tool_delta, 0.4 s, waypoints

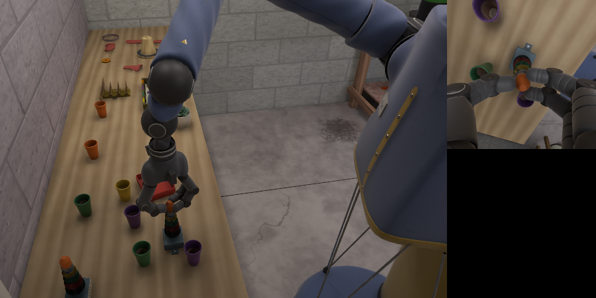R -133 680 646, 0 100 1, 85 0 52, 11, tips 0 -18 159, 15 15 160, -15 14 160. Camera 1556, 0 60 80, 100 -1 0

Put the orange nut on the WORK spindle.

R501500499500500593489t500509495i500493496m500493496
